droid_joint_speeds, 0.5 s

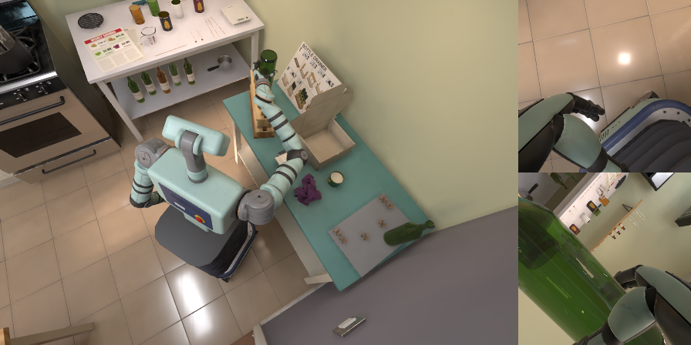R joints 78 21 -40 91 28 -57 -25, 639 72 1229, 100 -5 -3, 5 100 3, 68, tips 15 -5 104, 18 75 105, 4 75 106. L joints -29 13 -4 63 64 -35 59, 33 268 468, 15 -77 -62, -1 -63 78, 81, tips 13 10 103, 18 -89 104, 3 -90 105. Torso joints 253. Base. Camera -186 -341 2036, 39 19 -90, 51 -86 4

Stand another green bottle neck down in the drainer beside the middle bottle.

[-0.30, -0.02, -0.10, 0.09, -0.36, 0.18, 0.00, 0.33, -0.002, 0.000, 0.002, 0.000, 0.000, 0.002, 0.002, 0.002, 0.003, 0.00, 0.00, 0.00, 0.00, 0.00, 0.00, 0.00, 0.00, 0.000, 0.000, 0.000, 0.000, 0.000, 0.000, 0.000, 0.000, 0.000, 0.000, 0.000, 0.000, 0.000]
